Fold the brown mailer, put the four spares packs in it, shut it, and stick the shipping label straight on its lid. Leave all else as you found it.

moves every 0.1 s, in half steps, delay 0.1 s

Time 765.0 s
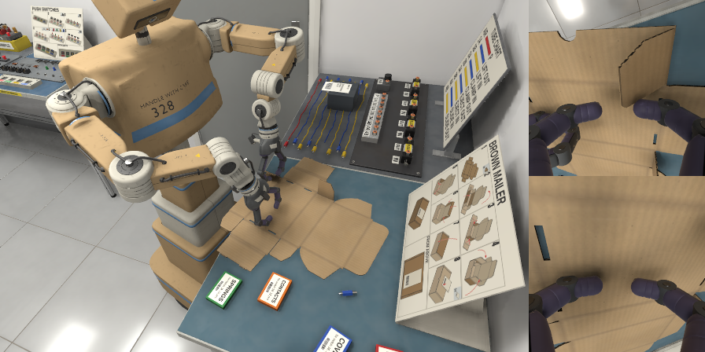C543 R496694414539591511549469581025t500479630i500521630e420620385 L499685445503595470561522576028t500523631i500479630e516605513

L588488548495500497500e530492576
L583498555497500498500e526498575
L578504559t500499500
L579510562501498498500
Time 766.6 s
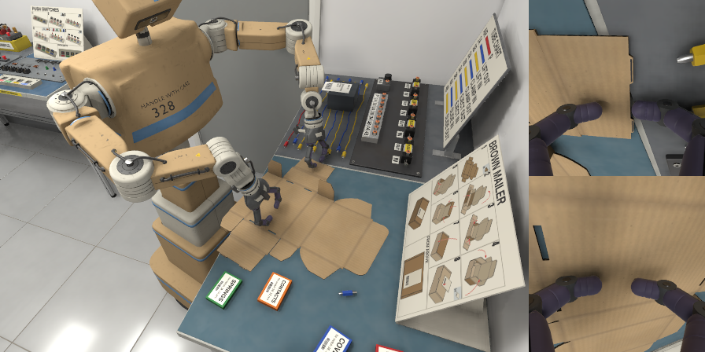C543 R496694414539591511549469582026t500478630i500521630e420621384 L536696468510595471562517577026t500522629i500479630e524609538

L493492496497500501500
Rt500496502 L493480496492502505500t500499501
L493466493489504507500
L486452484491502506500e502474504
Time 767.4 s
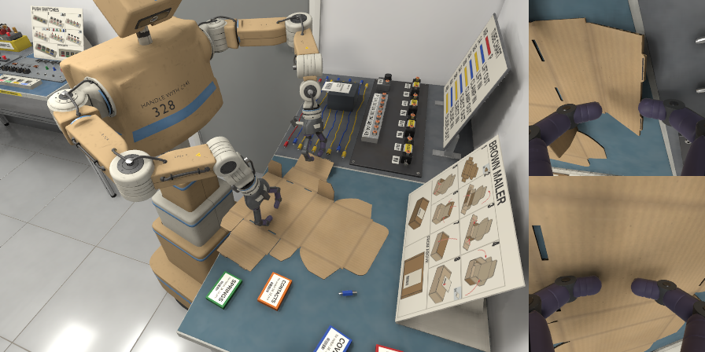C543 R496694414539591510549470582026t500478630i500521630e420621384 L533685464506594466562523575033t500528632i500479630e524603537

L523514538488506511500t500491499
L538540560484506514500t500495500
L534556550484504511500t500500501
Rt500496503 L516552524t500504501
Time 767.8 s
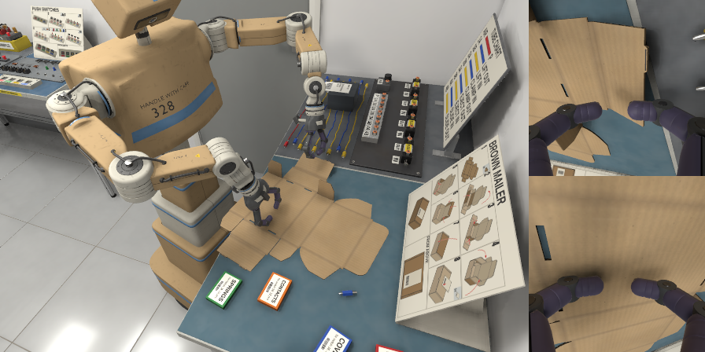C543 R496694413539591511549470581025t500479630i500521630e420620384 L535685466499591459563532571022t500517629i500479630e525606546

Rt500496503 L497534501
L481516478497500501500
L475498468493502503500
L477474473486506510500
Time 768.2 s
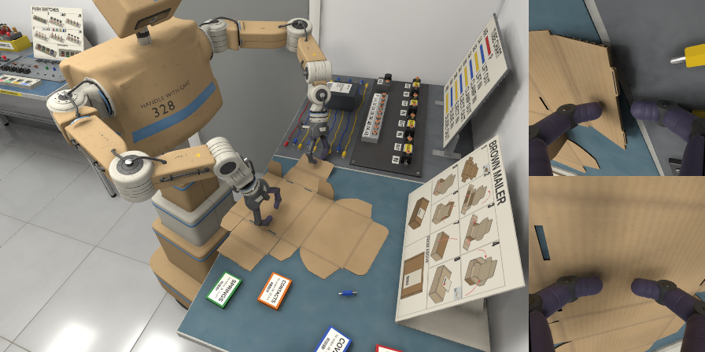C543 R496694413539591511549469581025t500479630i500521630e420621384 L535694468497589455563537569026t500521629i500479630e525612549

L482448479477508518500t500500501
L480428475473508521500
L471422467474508519500e503486514
L462430452484506511500
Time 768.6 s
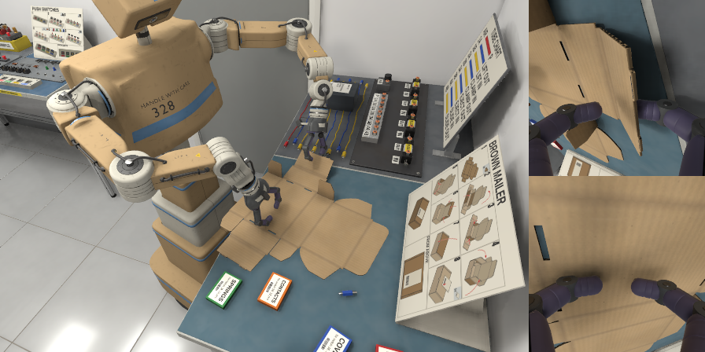C543 R496694414539591510549470582026t500479630i500521630e420620384 L531684462485581443561553559027t500522631i500479630e525612552

L452442437t500499499
L445460427
L445476427
L449490435
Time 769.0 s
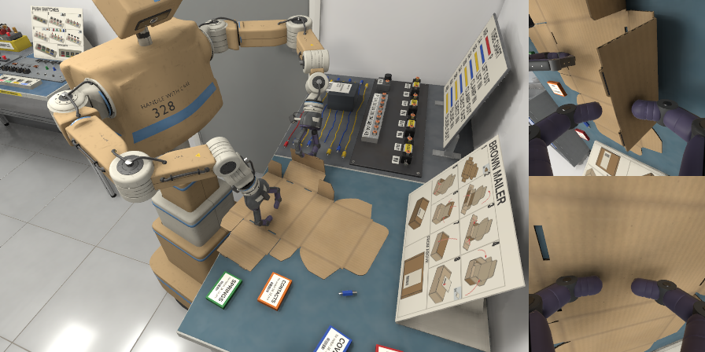C543 R496694414539591511549469581026t500479630i500521630e420621384 L522672449480576438560560554026t500522630i500479630e525609546

L459500445
L474504467
L487504487
L495502497
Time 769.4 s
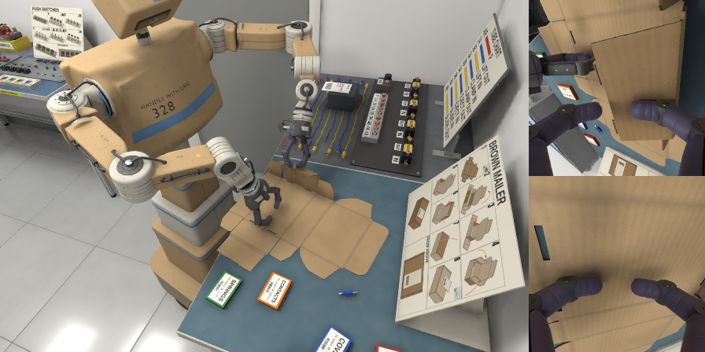C543 R496694413539591511549469581025t500479630i500521630e421621384 L513671438479576438560560554025t500520629i500479630e524609536

Lt500502502
hold
Lt500503502
L501498503503498499500t500503502
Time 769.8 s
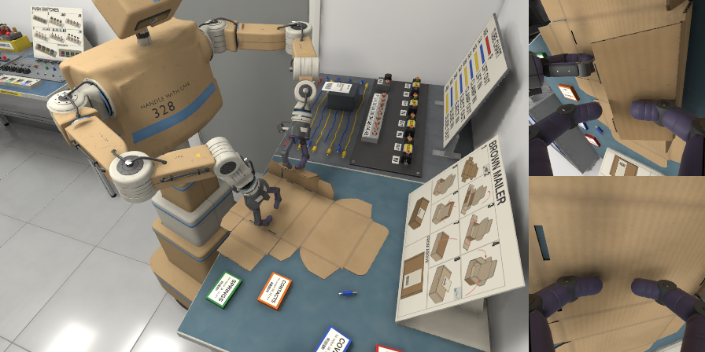C543 R496694414539591511549469581025t500479630i500521630e420621384 L513672437479576438560560554025t500520629i500479630e524609535

L505484508511496493500
L509468513521494485500t500503502
L510460514525492480500
R497506498 L510458514527490479500e481430455
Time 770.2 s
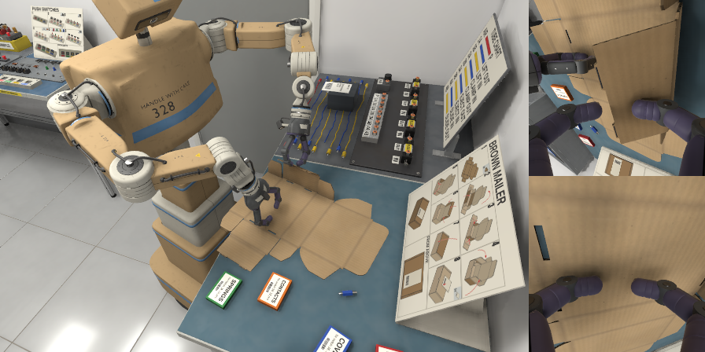C543 R496694414539591511549470581025t500479630i500521630e420621384 L514669439485582444561552560027t500523631i500479630e523604532

R495478490 L510458514527490479500
R491448473502500497500t500496502 L506460509526492481500
R489446450495500497500t500500499 L486466484514496490500t500499499
R486468429489502498500t500503498 L461476457500500500500t500498499
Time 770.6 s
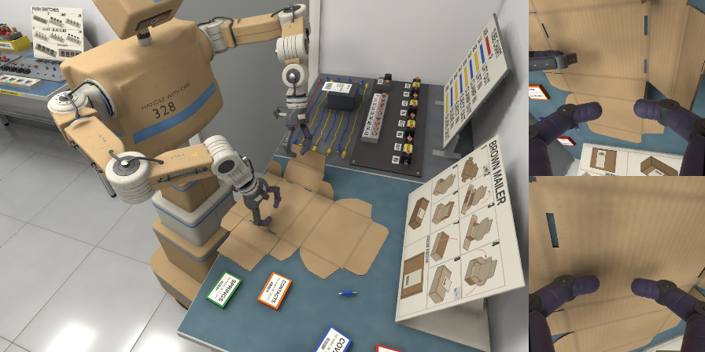C543 R496689410540591511549469581029t500475633i500521630e419618382 L517661442501592460563531572028t500524631i500479630e519591523

R489484420489502498500t500503498 L451502443495502504500t500498499
R494494413489502498500 L451532438495502504500
R501504413489502498500t500501499 L461558449
R506514419490504501500 L470576465497500501500
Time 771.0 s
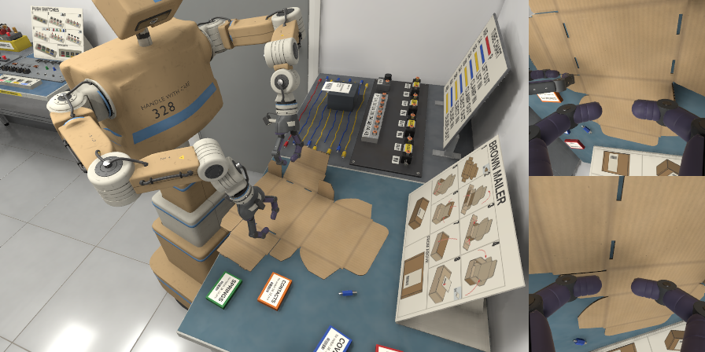C543 R494685393541591504550474583026t500478631i500521630e414614377 L508661430499591459563532571026t500522630i500479630e514592512

R512532436490504505500 L481584478
R516544460487504506500 L487588487
R509530482491504504500 L489590491e488556481
R502510497 L489588491e485550483
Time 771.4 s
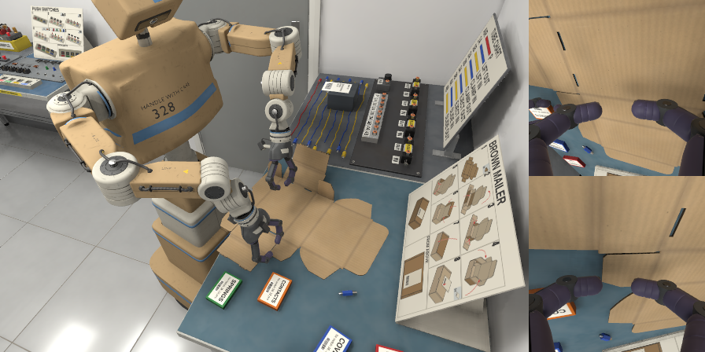C543 R496692378538592496552482583025t500479630i500521630e417616380 L503680423498591459562533571026t500522630i500479630e511603505

R500506504 L493564496e489542488
R501512510 L496538502
R502510511 L500524504
R504504509 L500524504
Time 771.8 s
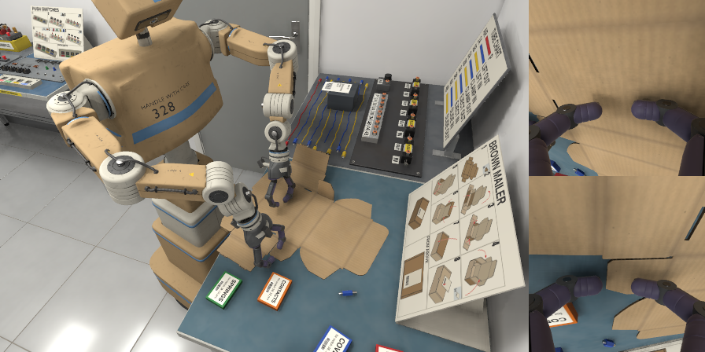C543 R497695378538592494553483583025t500479630i500521630e418617381 L502693421499591458563533571026t500521630i500479630e509611502

R505502510
R507500511 Lt500503502
R507500511 Lt500504503
R507500511500500500500 L496520502t500505504
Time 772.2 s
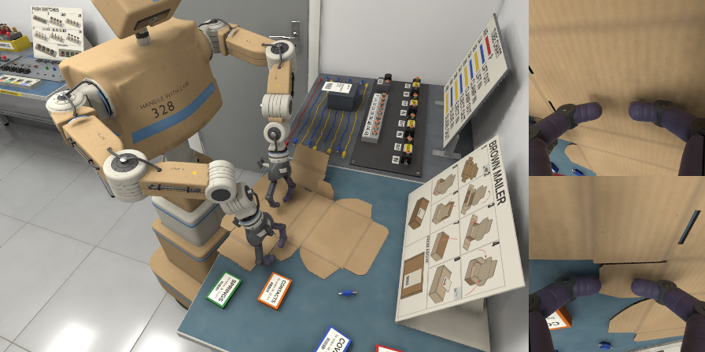C543 R498696379538592494553484583027t500477630i500521630e419618383 L502694422501591459563531571023t500519628i500479630e508612501

R507496511
R505492510t500504500 Lt500505504
R505480510508496495500 L498520503t500505504
R507466511513494491500t500506499 Lt500505505
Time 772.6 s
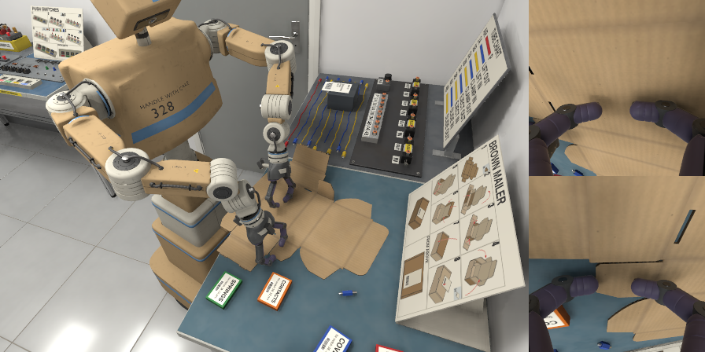C543 R498695380537593493554484583030t500475631i500521630e420617383 L502694422501592460563530571025t500520628i500479630e508612501

R511458516t500508498e495476492 Lt500506505
R517454525t500509497
R526454538502498497500 Lt500505504
R534462547t500510496 Lt500505504
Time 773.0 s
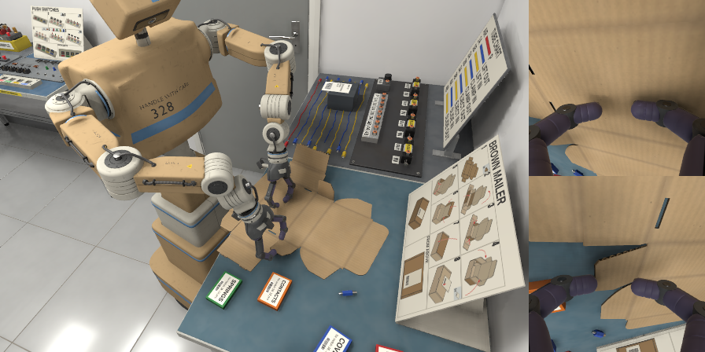C543 R499688381540592498552479583030t500474632i500521630e419613381 L502694421501592460563530571026t500521630i500479630e508611501

R541480562t500510498
R544500568t500506500 Lt500505504
R543522567t500500503
R538536555t500497503
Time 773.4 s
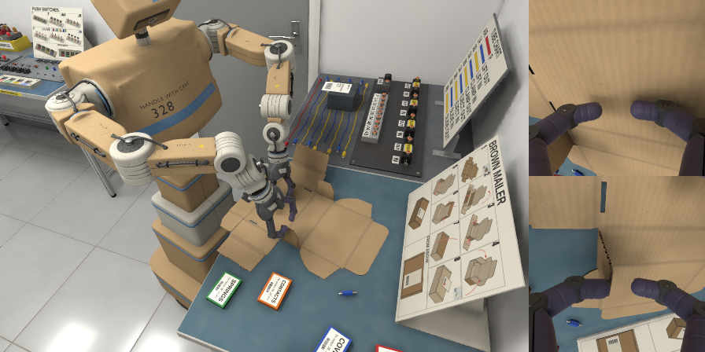C543 R508682393541591500550477583018t500486626i500521630e426610389 L502694422501592460563530571025t500520630i500479630e507611501

R530540545t500496503 Lt500507504
R521538534t500496502
R512526519t500496502 Lt500507504
R505514510t500497501 Lt500508504
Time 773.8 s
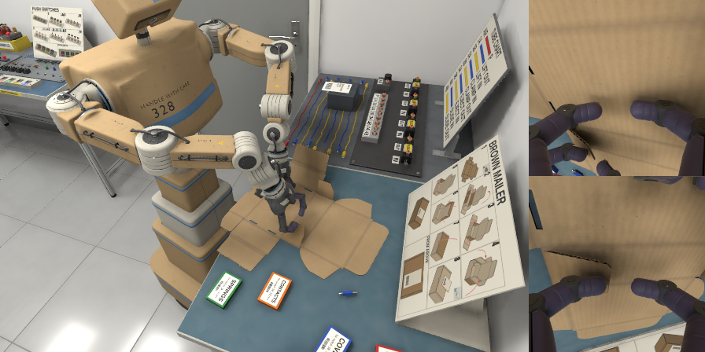C543 R514691402541591500551477583023t500482630i500521630e433615400 L502694422501592460563530571025t500520630i500479630e507611500

R501506506
Rt500498500
Rt500498501
hold
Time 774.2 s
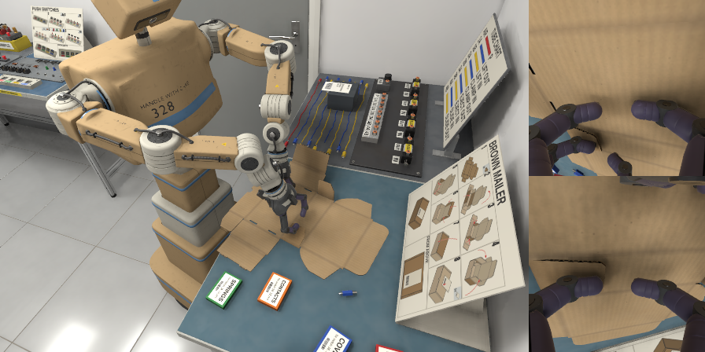C543 R515693403542591500551477583025t500479630i500521630e434616402 L502694421501592460563530571026t500521630i500479630e507611500

hold
R492466490
R483434478
R474426462500500500500
R470434450498500499500t500501499
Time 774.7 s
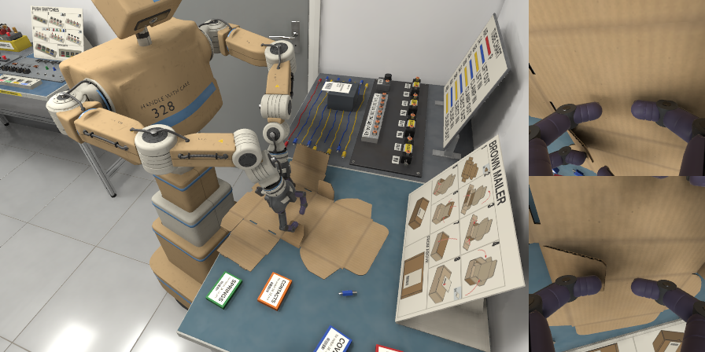C543 R514686401542591500551477583026t500478631i500521630e432613398 L502694421501592460563530571026t500521630i500479630e507611500

R474456436492502495500
R479480432486502491500 Lt500506503
R486514455490502494500
R495542485
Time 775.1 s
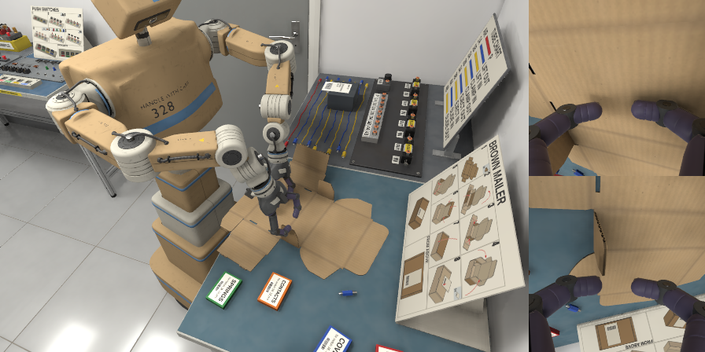C543 R509677388545589494551480584026t500478630i500521630e425608387 L502694421501592460563530571026t500521630i500479630e507611500

R500544500
R501534503
R500516504
hold
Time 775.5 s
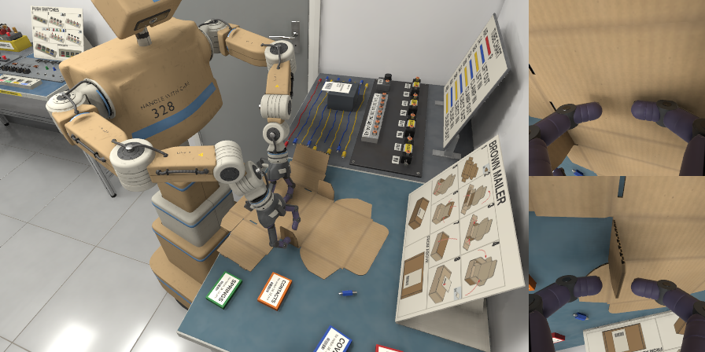C543 R508686386546589492551481584026t500478630i500521630e424614386 L502694421501592460563530571026t500521629i500479630e507611500

R499498502
Lt500505503
Rt500505500i500496500
hold
Ri500496500 Lt500505504
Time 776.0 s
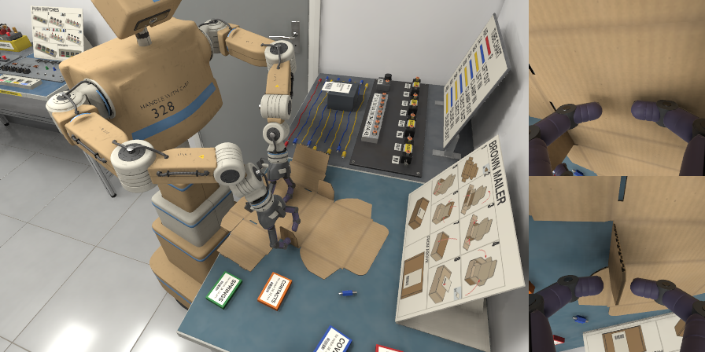C543 R508686386546589492551481584021t500481630i500519630e424614386 L502694421501592460563530571026t500521629i500479630e507611500

Rt500503500i500496500
Ri500496500
Rt500503500i500496500 Lt500505503
Rt500503500i500496500
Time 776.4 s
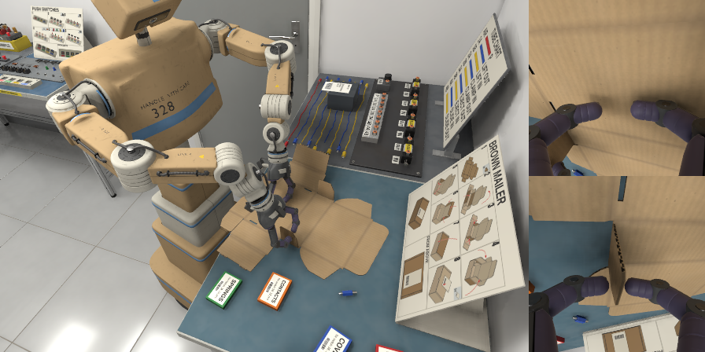C543 R508686386546589492551481584013t500485630i500514630e424614386 L502694421501592460563530571025t500521629i500479630e507611501

Rt500504500i500496500
Rt500504500i500496500
Rt500504500i500496500 Lt500504504
Rt500504500i500496501
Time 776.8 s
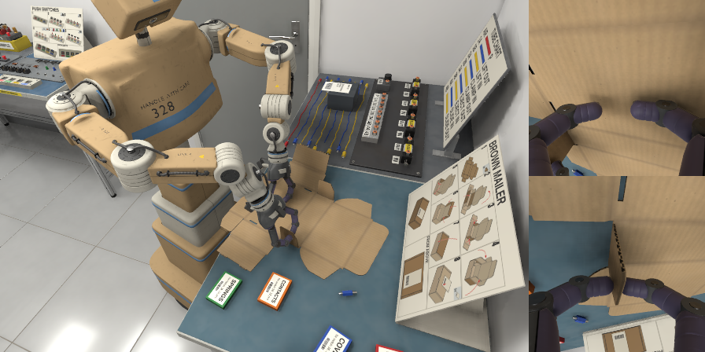C543 R508686386546589492551481584004t500489630i500510630e424614386 L502694421501592460563530571025t500521629i500479630e507611501

Rt500504500i500495501
Rt500500499i500498499
Rt500503497i500494495
Rt500506495i500490492
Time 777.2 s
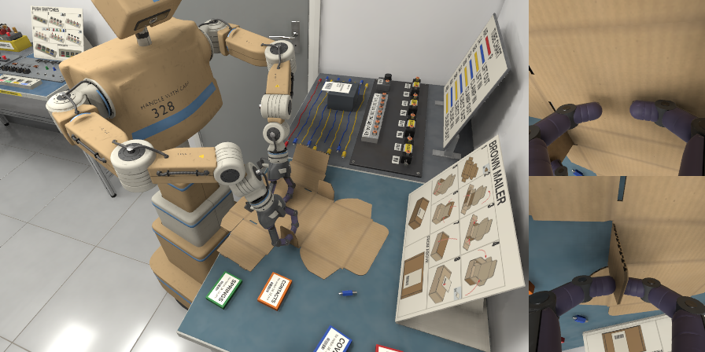C543 R508686386546589492551481584000t500491631i500508632e424614386 L502694422501592460563530571025t500520630i500479630e507611501

Rt500507495i500490493 Lt500505503
R498496503t500508495i500489493
R493492507
R486486515
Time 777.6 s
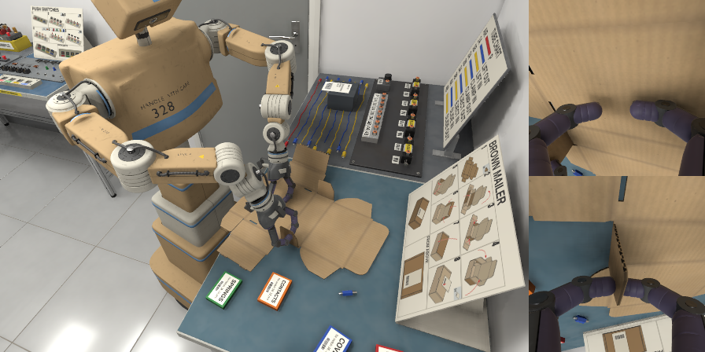C543 R508686386546589492551481584000t500491630i500507630e424614386 L502694422501592460563530571025t500520629i500479630e507611501

R476482523e485490483
R469482530e481490481
R461486535e481498481
R455494538e478504479
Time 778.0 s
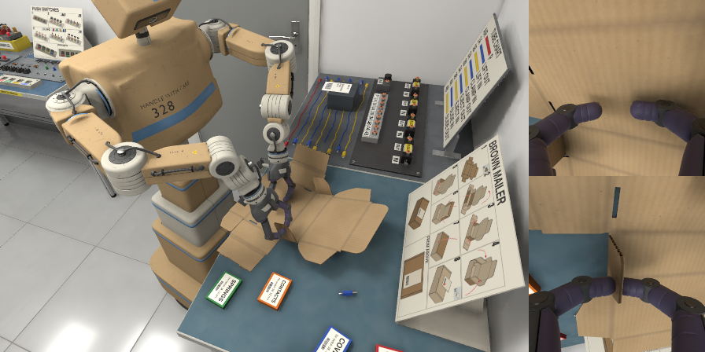C543 R503683390546588492551481584000t500491630i500507630e420612383 L502694422501592460563530572025t500520629i500479630e507611501

R453506537
R457514534
R461522532
R467528526
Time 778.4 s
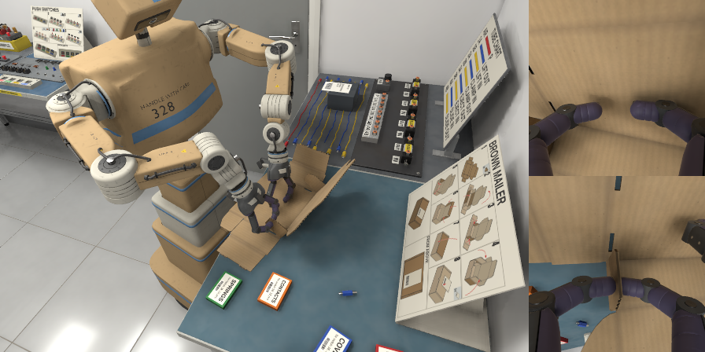C543 R495685397546588492551481584000t500491630i500507631e416614379 L502694422501592460563530572025t500520629i500479630e508611501

R474526522
R483520515
hold
hold
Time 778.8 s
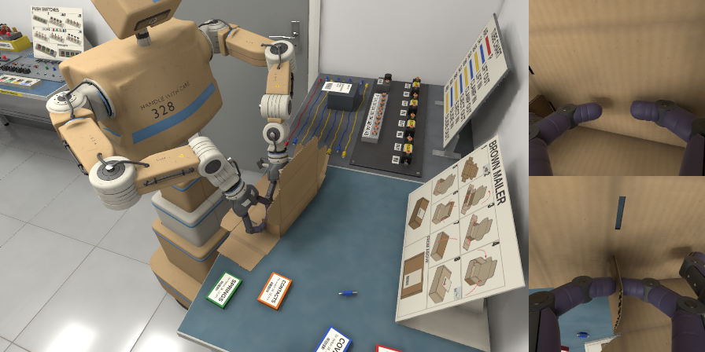C543 R490689400546588492551481584000t500492629i500507631e414618378 L502694422501592460563530571025t500520629i500479630e508611501

Rt500507496i500488492
hold
Rt500505497i500491494
R501496503t500502499i500497498
R502492501t500499500i500501500
R503490499t500497500i500503500
R497492501501500503500t500495500i500505500
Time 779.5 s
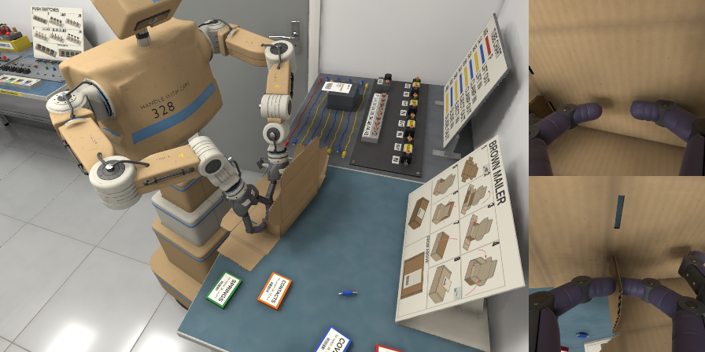C543 R491689400546588492551481584000t500491630i500508631e414617378 L502694422501592460563530571025t500520629i500479630e507611501

R476490504507500511500t500486500i500514499
R452486508513500520500t500490501i500511500
R434486510517500525500t500494500e485468486
R427490511517500522500e481456481
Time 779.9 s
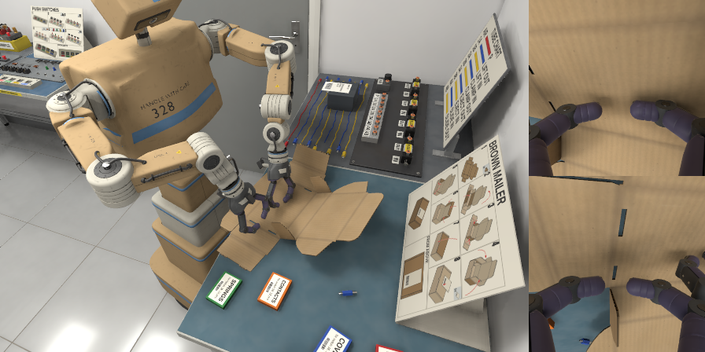C543 R485687400539592497552481583023t500479630i500519630e413615377 L502694422501592460563530571025t500520629i500479630e507612501

R417500511508500517500e470470476
R412512513502500511500e465484478
R525494497499500497500e514500509 L499498502500500500500t500505504i500501500
Re529510518
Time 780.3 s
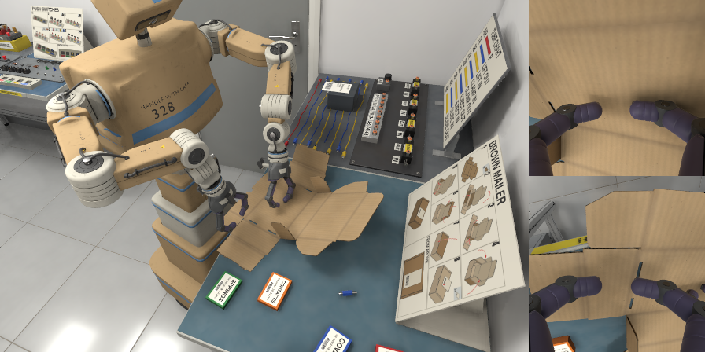C543 R468687403528596503555482582026t500478630i500521631e406609372 L502694422501592460563530571025t500520629i500479630e507611501

L503500502
Lt500502502
R495498504
R485500505 L497504505496500502500t500501501
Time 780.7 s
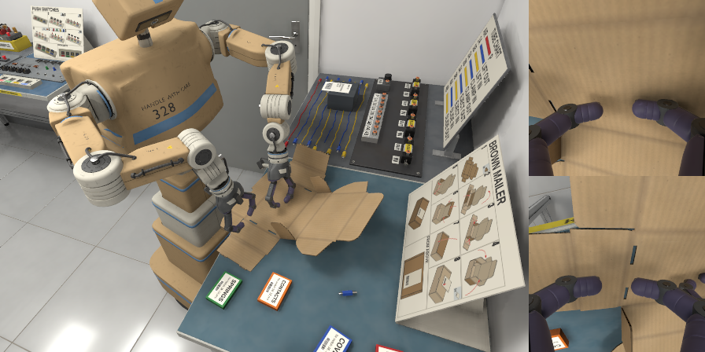C543 R476686402530595503554481582026t500478630i500521631e410610374 L502693421502592461563529572026t500522631i500480630e507611500

R452504508502500504500e475494484 L497512508494500506500
R426512512503500507500e465488478 L496516507494502506500
R428532516501502506500 L496518507495502504500t500501501
R447544516500502504500
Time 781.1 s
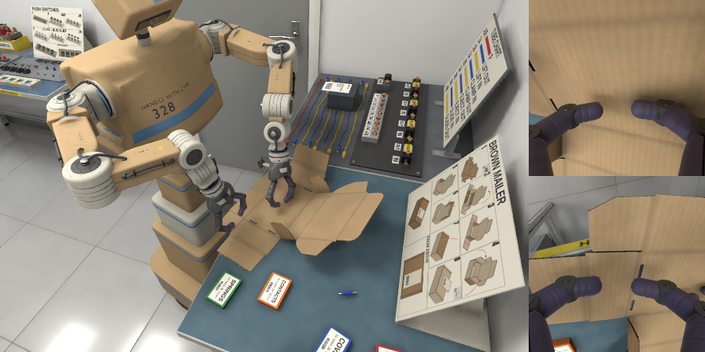C543 R467688403528596504555481582026t500478630i500521631e405608371 L502693421501591458563532571025t500521631i500480630e509612502

R474534512498500503500
R493522507
R503510507
R505504508
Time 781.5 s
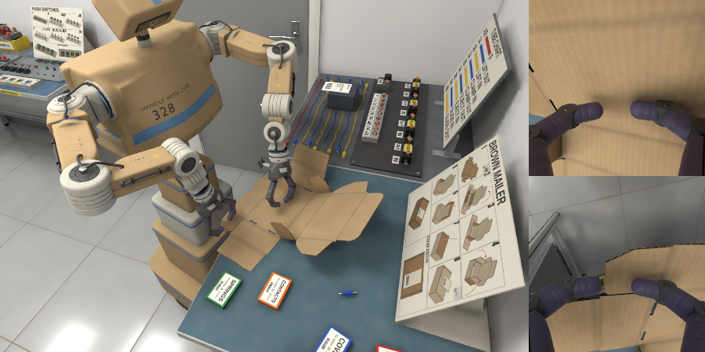C543 R460695405526597503555483581026t500478630i500521631e404613370 L503694422501591458564532570024t500520630i500480630e509612502

R507500511 Lt500503502
R506498513
R506496513
R507496511
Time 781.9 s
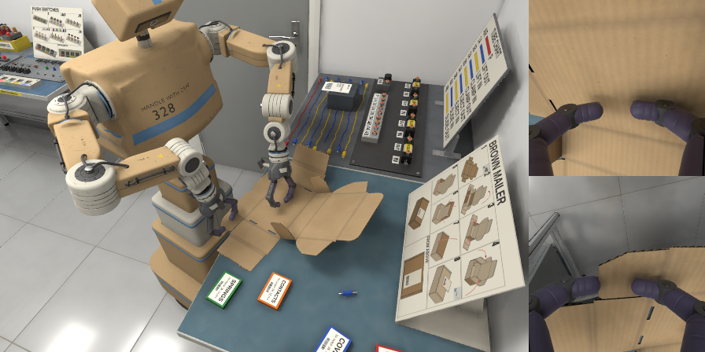C543 R461696407526597502556483581028t500476630i500521631e406614371 L503694422501591458564531571024t500521630i500480630e509612502

R505492510t500504500
R504486509501500498500t500505500
R505476508505500496500t500507499 Lt500503503
R507466511506498494500t500508497
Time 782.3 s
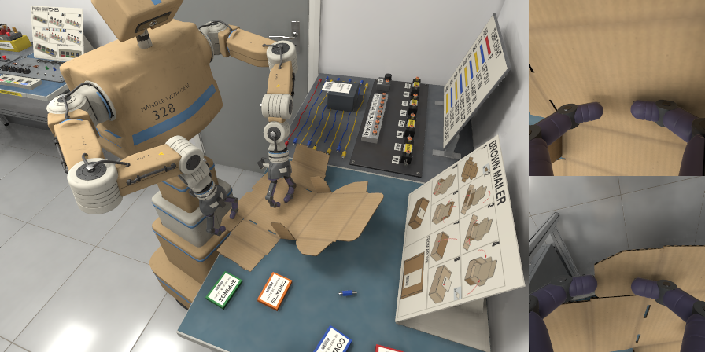C543 R461695407526597502556483581031t500474632i500521631e406613372 L503694421501591458564531571025t500521630i500480630e509612502

R513458517t500509496
R519456526t500510496
R528456539t500511496e535460520
R533466549t500509497e543456530 Lt500502502
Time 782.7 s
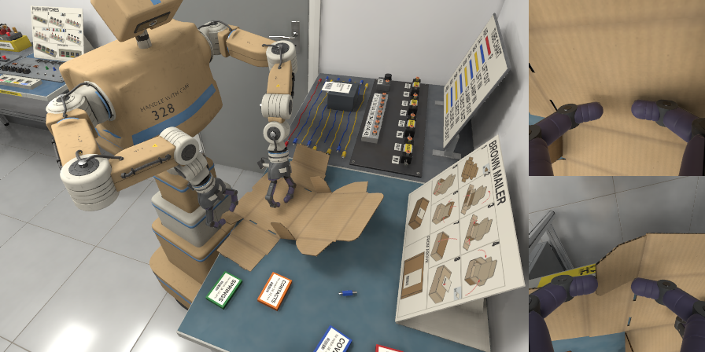C543 R463687409528596505555480581028t500476630i500521631e406609372 L502694421501591458564531571025t500521630i500480630e509612502

R539484558
R541498559t500502500
R539518558t500500501
R536532551t500498501 Lt500503503
